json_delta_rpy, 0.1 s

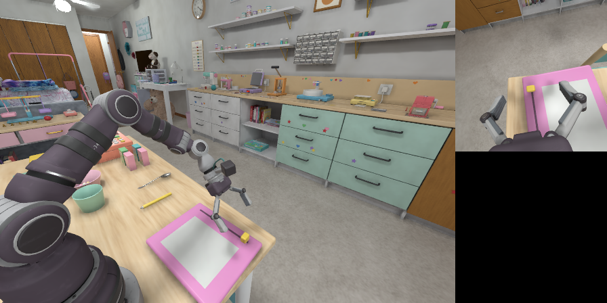R 307 -68 96, 10 -64 -76, -99 -15 0, 92. Camera 65 -275 419, 64 64 -43, 71 -70 0

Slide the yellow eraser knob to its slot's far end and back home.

{"arm": {"position": {"x": 0.8, "y": -0.7, "z": -1.0}, "grip": 0.56}}
